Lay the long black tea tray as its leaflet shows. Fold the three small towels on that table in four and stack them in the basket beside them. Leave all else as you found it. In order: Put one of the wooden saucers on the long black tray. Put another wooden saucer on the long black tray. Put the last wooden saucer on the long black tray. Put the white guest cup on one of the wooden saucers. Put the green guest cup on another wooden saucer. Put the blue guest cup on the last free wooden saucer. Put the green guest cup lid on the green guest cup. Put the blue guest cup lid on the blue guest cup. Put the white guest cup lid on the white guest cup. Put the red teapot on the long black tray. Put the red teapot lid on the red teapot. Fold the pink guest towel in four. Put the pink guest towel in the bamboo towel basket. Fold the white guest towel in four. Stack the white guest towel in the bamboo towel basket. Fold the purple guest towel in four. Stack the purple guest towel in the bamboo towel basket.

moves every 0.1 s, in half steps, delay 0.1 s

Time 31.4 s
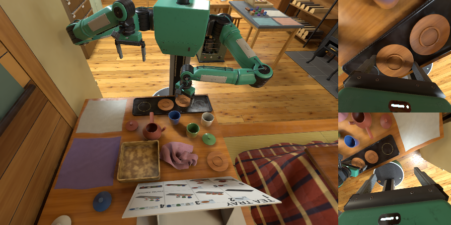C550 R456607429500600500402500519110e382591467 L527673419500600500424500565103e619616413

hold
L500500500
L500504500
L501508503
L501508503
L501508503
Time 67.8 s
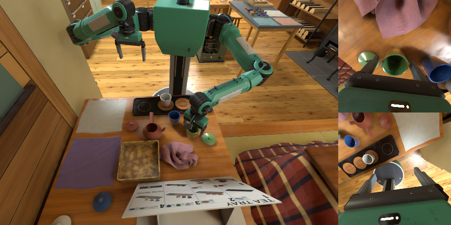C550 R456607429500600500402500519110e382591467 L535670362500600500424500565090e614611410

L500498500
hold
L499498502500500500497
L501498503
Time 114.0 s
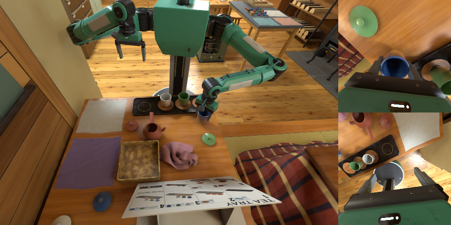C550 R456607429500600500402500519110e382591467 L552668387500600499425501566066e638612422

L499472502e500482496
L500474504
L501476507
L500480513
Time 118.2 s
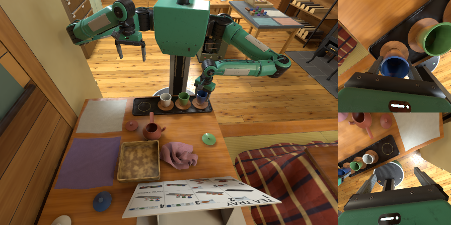C550 R456607429500600500402500519110e382591467 L554667421500600500424500565066e647612428

L501508503
L501506503
L499504502
L499502502
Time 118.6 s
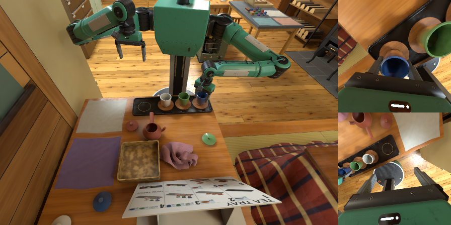C550 R456607429500600500402500519110e382591467 L554668421500600500424500565066e647613429

hold
L502500501
L502502501
hold
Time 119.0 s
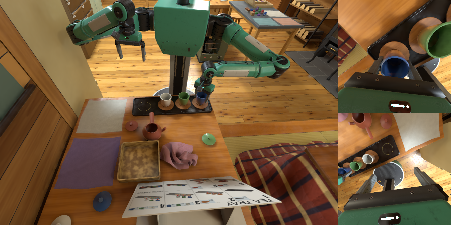C550 R456607429500600500402500519110e382591467 L555669421500600500424500565066e647613429

L499500502
L499500502
L499502502
hold
L499498502
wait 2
L501498503
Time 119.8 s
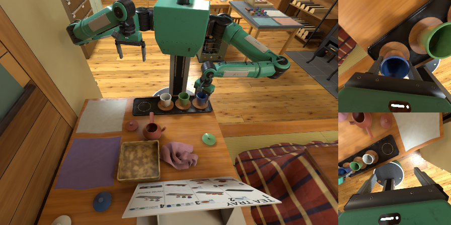C550 R456607429500600500402500519110e382591467 L555669421500600500424500565066e646614429

hold
hold
L499498502500500500524
hold
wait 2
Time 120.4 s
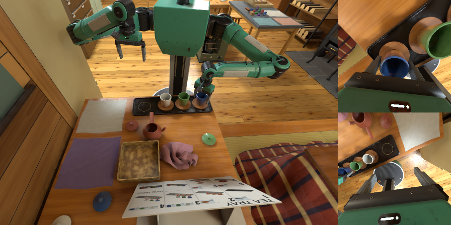C550 R456607429500600500402500519110e382591467 L554669421500600500424500565090e647614429

hold
hold
L502492501
L502484501
L501472503
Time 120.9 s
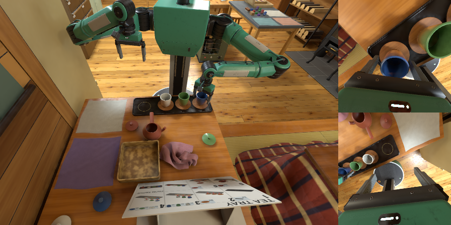C550 R456607429500600500402500519110e382591467 L555668421500600500424500565090e647613429

L499464502
L500458500
L500454500
L502454501
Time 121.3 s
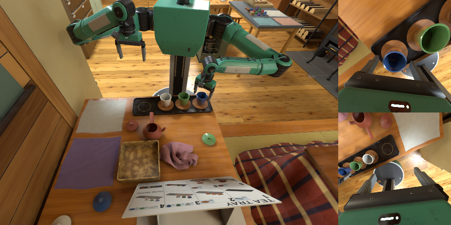C550 R456607429500600500402500519110e382591467 L555659420500600500424500565090e647609428

L501456498500500500495
L500458482
L499466462500500500490
L500482442
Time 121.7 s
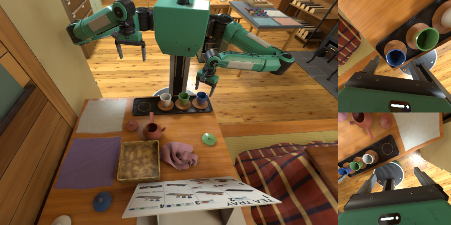C550 R456607429500600500402500519110e382591467 L555651416500600500424500565075e646606426

L501494429500502500491
L504500424
L502502423498500499491e482494487
L501502425e480494486
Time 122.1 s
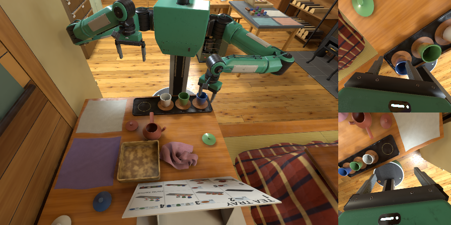C550 R456607429500600500402500519110e382591467 L555650399500600500424500566057e644605424

L500500427500500500490e477498484
L501502425e477502484
L501508425498500499493e475502483
L502512428e475502483
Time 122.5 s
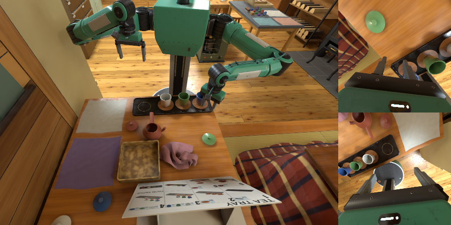C550 R456607429500600500402500519110e382591467 L556652383500600501424499566040e639604421

L501516434e478506487
L501522443e476506486
L501524452e480510490
L504528455e480512490
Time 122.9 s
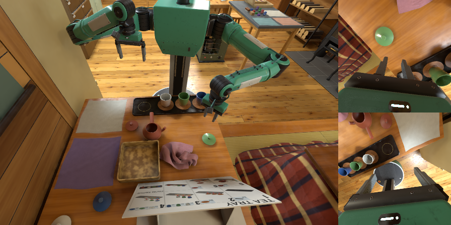C550 R456607429500600500402500519110e382591467 L556656369500600501424500566040e634606418

L503530457
L501534461
L501534461
L502532465
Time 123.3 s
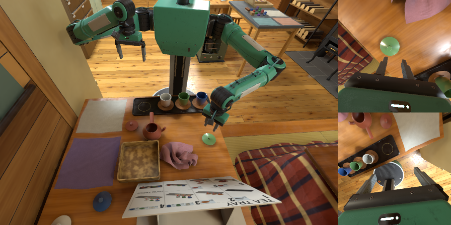C550 R456607429500600500402500519110e382591467 L557664360500600501424500566040e630608416

L503526470
L502518479
L501510489
hold
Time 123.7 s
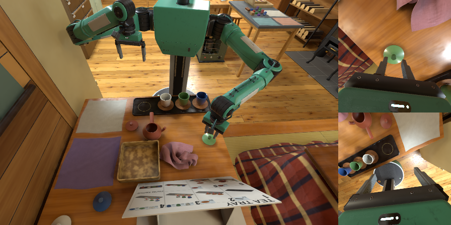C550 R456607429500600500402500519110e382591467 L557668354500600500424500566040e627610415

hold
hold
L502500501
L500504500
L500506500499500502496
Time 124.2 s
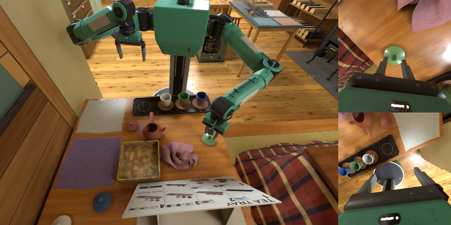C550 R456607429500600500402500519110e382591467 L557669354500600500424500565040e627611415

L502508501
L502508501500500500497
L502508501
L500508500
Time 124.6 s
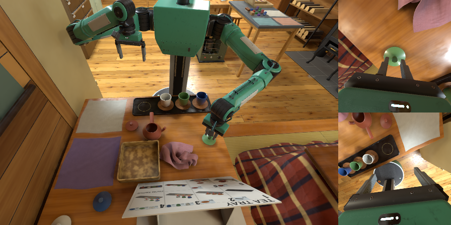C550 R456607429500600500402500519110e382591467 L557671354500600500424500566034e627612416

L502508501
L502506501497500501496
L502506501
L502506501500500500500
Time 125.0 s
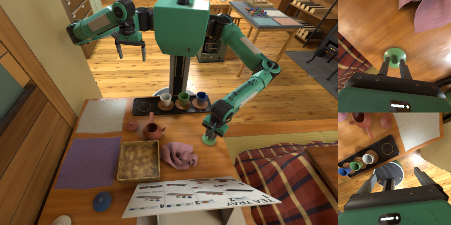C550 R456607429500600500402500519110e382591467 L558673354500600499424500565030e627613416

L499504502
L499502502
L501502503
L501502503
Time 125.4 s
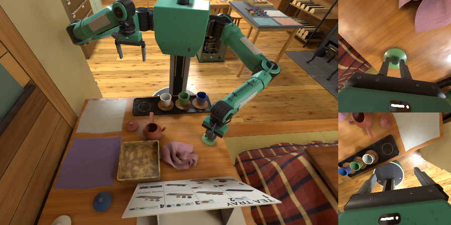C550 R456607429500600500402500519110e382591467 L558674354500600500424500566030e627613416

L499502502
L500502500
hold
L501500503
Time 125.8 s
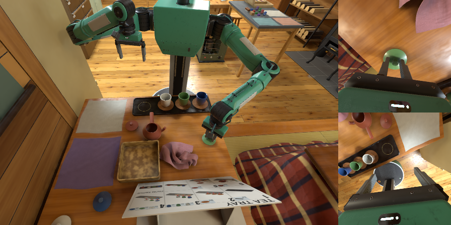C550 R456607429500600500402500519110e382591467 L558675354500600500424500566030e627613416

hold
hold
hold
L499498502500500500494
hold
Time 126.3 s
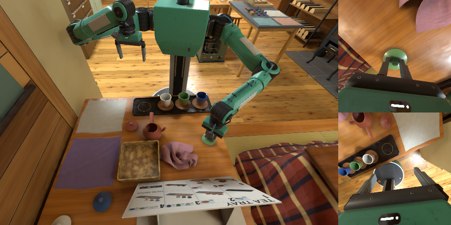C550 R456607429500600500402500519110e382591467 L558675354500600500424500566029e627614416

hold
L502498501500500500494
hold
L499498502500500500494
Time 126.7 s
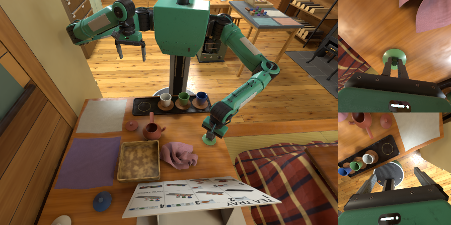C550 R456607429500600500402500519110e382591467 L558675354500600500424500566018e627614416

L499498502
hold
hold
L501498503500500500494
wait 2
L499494502
L499488502
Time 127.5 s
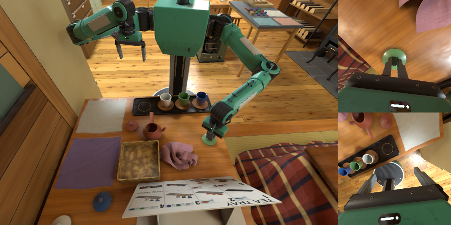C550 R456607429500600500402500519110e382591467 L558675354500600500424500566017e627614416

L500476500
L502468501
L501466503
L499464506
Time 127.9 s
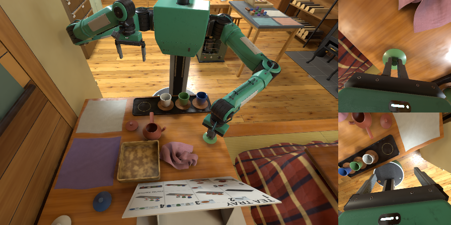C550 R456607429500600500402500519110e382591467 L557670354500600500424500566017e627611416

L495464511e500480496
L491466518
L484466532
L475464546
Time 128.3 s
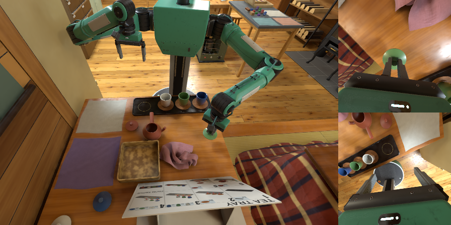C550 R456607429500600500402500519110e382591467 L555662358500600500424500566017e628608415

L471466555
L470468557
L470470557
L472472557
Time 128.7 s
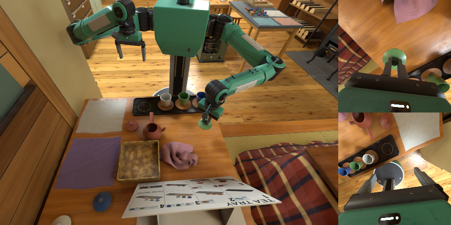C550 R456607429500600500402500519110e382591467 L549656370500600500424500566017e629606416

L472472557
L470472557
L470472557500500500500
L472476557e492488494
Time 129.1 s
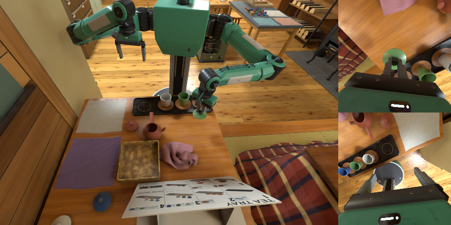C550 R456607429500600500402500519110e382591467 L542650382500600499424500565017e628605415

L474480558
L474482558
L477484556
L478488554
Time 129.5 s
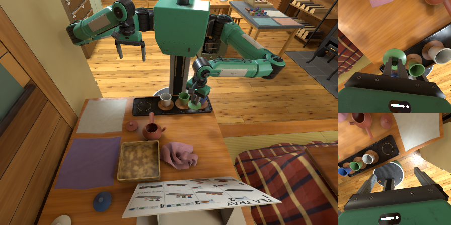C550 R456607429500600500402500519110e382591467 L536646394500600499424500565017e626604414

L480492555
L480494555
L481494553
L483494554
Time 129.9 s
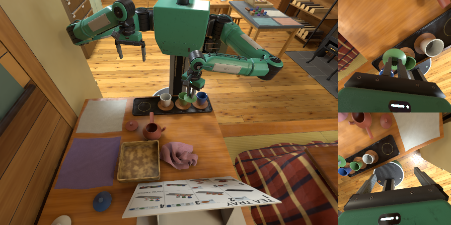C550 R456607429500600500402500519110e382591467 L532645405500600500424500565017e623604412

L482496556
L481498553
L484504546
L488510534
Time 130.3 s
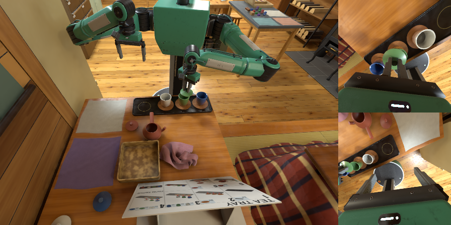C550 R456607429500600500402500519110e382591467 L528646416500600500424500565017e619605411

L495516520
L498518508
L500514504
L500508504
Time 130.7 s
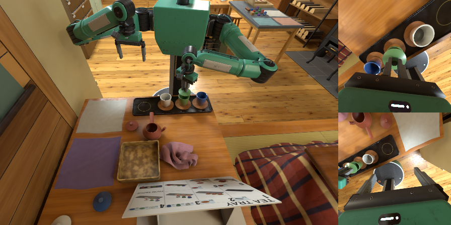C550 R456607429500600500402500519110e382591467 L526649419500600500424500565017e618608411

L501502503
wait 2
L502500501
L502504501
L501506503
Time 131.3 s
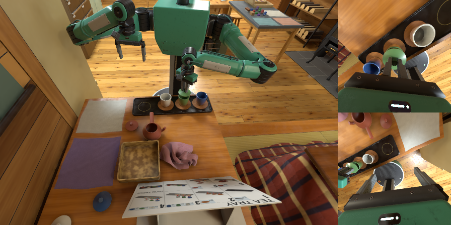C550 R456607429500600500402500519110e382591467 L527650419500600500424500566017e618608411

L501508503
L502508501
L502508501
L501510503
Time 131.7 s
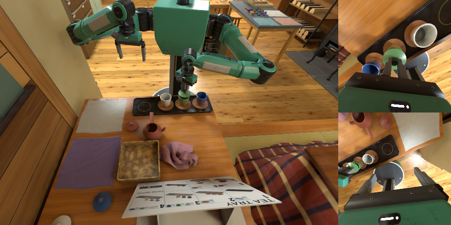C550 R456607429500600500402500519110e382591467 L527652419500600500424500566017e618609411

L503510504
L502506501
L502502501
L501502503
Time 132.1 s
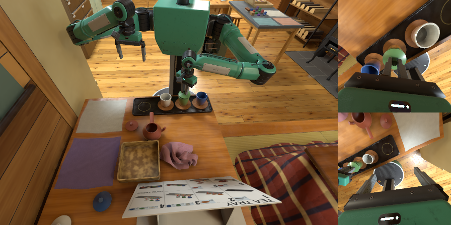C550 R456607429500600500402500519110e382591467 L527654419500600500424500566017e618610411

L501502503
hold
L502500501
L502502501
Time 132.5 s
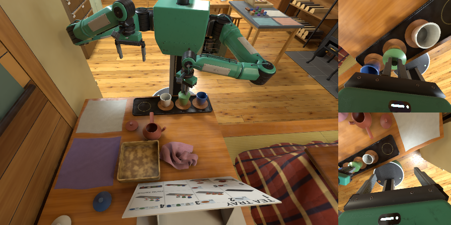C550 R456607429500600500402500519110e382591467 L527655419500600500424500566017e618611412

L499502502
L499502502
hold
L502502501
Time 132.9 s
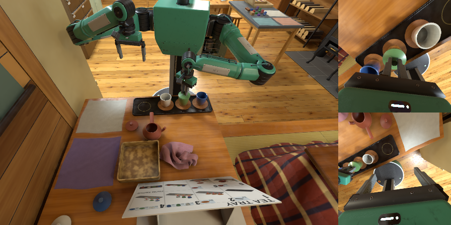C550 R456607429500600500402500519110e382591467 L527656419500600500424500566017e618611412

hold
L501502503
L501502503
hold
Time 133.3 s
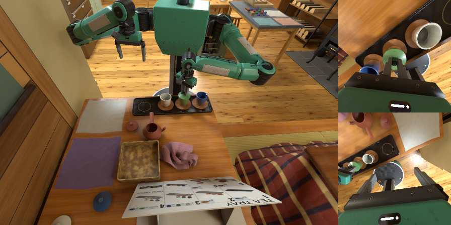C550 R456607429500600500402500519110e382591467 L527656419500600500424500566017e618612412

L502500501
L502502501
L502504501
L502498501
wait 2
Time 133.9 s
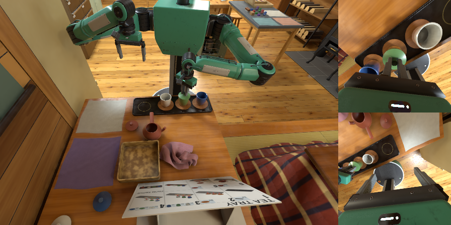C550 R456607429500600500402500519110e382591467 L527656419500600500424500566016e618612412

hold
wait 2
L501498503500500500524
hold
hold
